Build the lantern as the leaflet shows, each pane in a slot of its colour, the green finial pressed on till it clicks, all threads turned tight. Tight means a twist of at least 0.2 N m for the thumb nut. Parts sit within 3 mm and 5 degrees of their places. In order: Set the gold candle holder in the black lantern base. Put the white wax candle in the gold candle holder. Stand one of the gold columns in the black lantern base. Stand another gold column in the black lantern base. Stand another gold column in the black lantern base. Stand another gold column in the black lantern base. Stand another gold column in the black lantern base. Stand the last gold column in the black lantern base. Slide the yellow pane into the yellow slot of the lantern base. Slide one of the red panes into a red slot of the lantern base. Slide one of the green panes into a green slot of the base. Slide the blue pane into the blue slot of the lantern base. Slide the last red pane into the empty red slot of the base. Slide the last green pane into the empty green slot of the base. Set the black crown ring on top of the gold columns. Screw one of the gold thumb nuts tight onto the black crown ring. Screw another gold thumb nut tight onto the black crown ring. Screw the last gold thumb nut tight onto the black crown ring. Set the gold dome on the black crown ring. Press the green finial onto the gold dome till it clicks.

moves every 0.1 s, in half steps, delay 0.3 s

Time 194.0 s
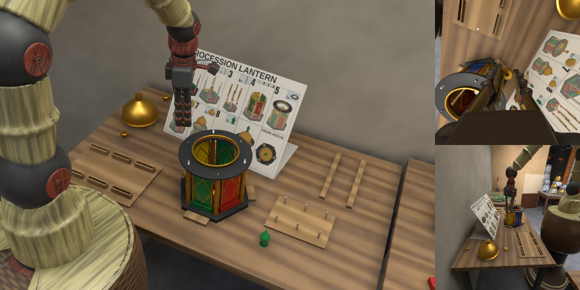C540 R487683496500600501507499600023e451541428

R541510482500462500500
R518512490498482499500
hold
R499498497501500498500
hold
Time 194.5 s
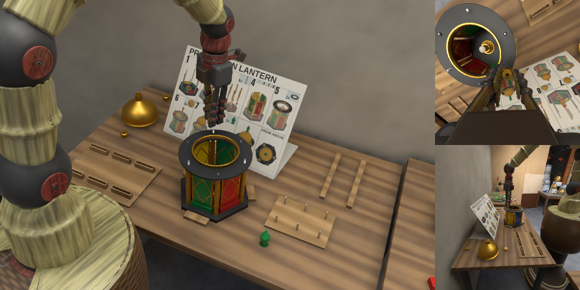C540 R507676489500600501440499580023e458541424

hold
hold
hold
R499498497
R499502497
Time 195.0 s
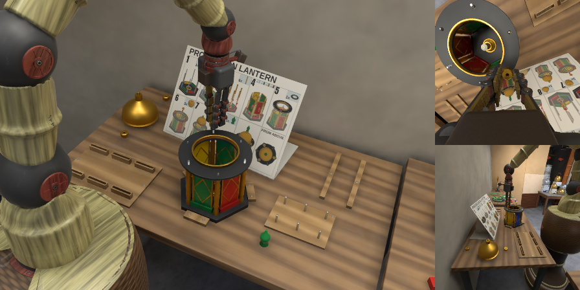C540 R508677489501600500437500577023e458541425

R499506497502500501500
R499508497
R499506497
R499506497
R499508497
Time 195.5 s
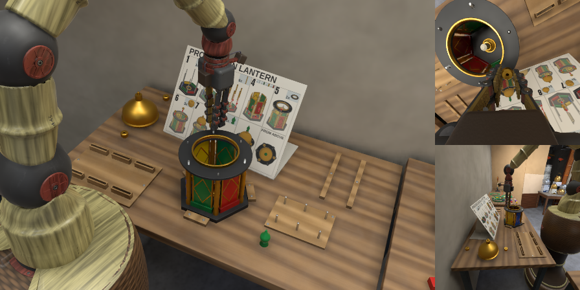C540 R508679489500600501437500577023e459542425

R499508497
R501504498
R501500498
hold
hold
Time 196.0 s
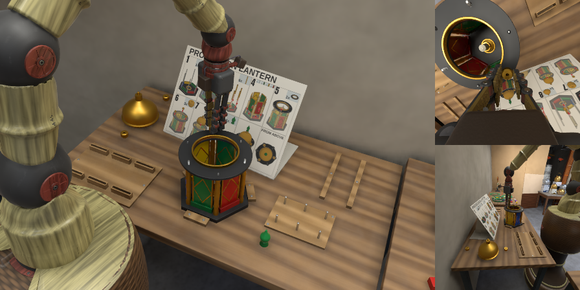C540 R508682489500600501437499577023e459543426

R501500498500546500500
R501500498500592500500
R501500498500610500500
R501500498500612500500
R501500498500612500500
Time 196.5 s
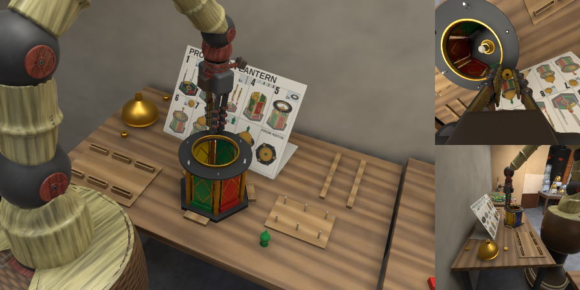C540 R508682489500600501448499585023e460543426

R499500497500612500500
R499500497499612502500
R499500497499612502500
R499500497499612502500
R499500497499612502500
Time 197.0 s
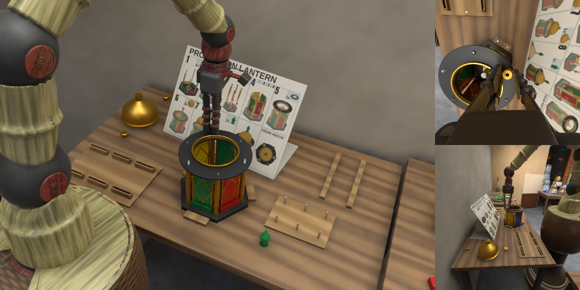C540 R508682489501600501546499589023e459543426

R499500497499614502500
R499500497499612502500
R499500497500612500500
R499500497500612500500
R499500497501612503500
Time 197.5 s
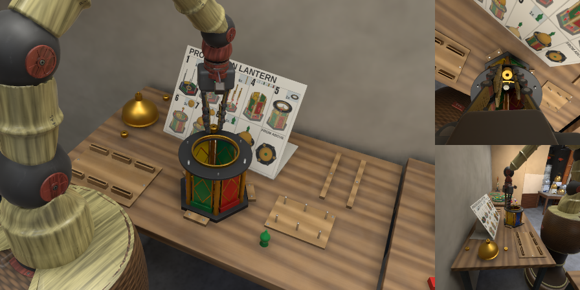C540 R508682489500600500600500504023e460543427

R499500497500612500500
R499500497500612500500
R498500499500612500500
R498500499500614500500
R498500499502614501500
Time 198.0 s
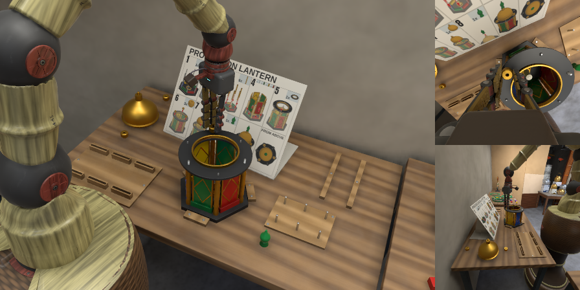C540 R508682489500600500554500416023e460543427

R498500499500612500500
R498500499500612500500
R498500499502612501500
R498500499500612500500
R498500499500612500500
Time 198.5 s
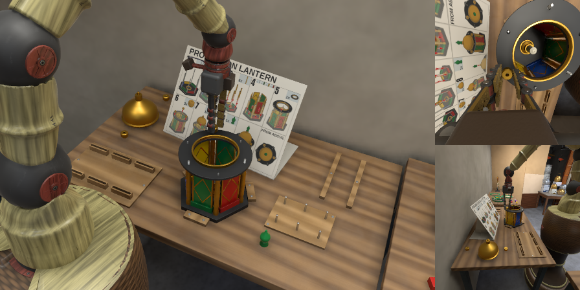C540 R508682488500600500454500411023e460543427

R500500500500612500513
R500500500500612500500
R500500500500604500500
R501500498500566500500
R501500498
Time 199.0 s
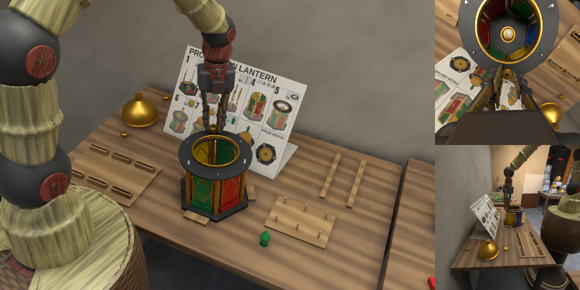C540 R508682488500600500400500495023e460543427

R499498497500504500500
hold
hold
hold
R501496498
